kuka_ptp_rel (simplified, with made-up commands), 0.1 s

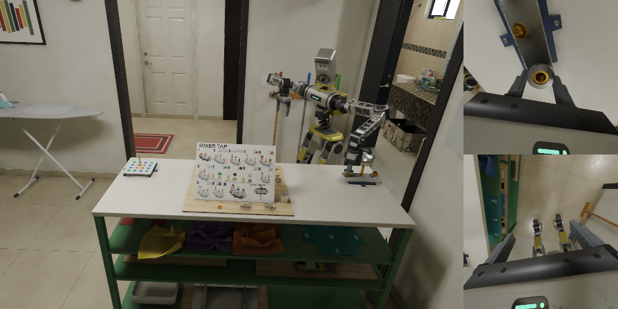R joints 108 13 -87 90 108 -96 79, 404 9 263, 0 0 -100, 0 -100 0, 110. L joints 41 101 -62 87 100 -70 111, 294 599 73, 0 0 -100, 83 56 0, 49. Torso joints 446. Base. Camera 1612 1721 927, -39 -81 -44, -91 42 3

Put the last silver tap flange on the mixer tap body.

R: PTP_REL {A1 0.00, A2 -0.05, A3 -0.01, A4 -0.07, A5 0.00, A6 -0.01, A7 -0.02}
L: PTP_REL {A1 -0.31, A2 -0.41, A3 -0.51, A4 -0.31, A5 -0.07, A6 0.81, A7 -0.07}
L: GRIP(41.4)
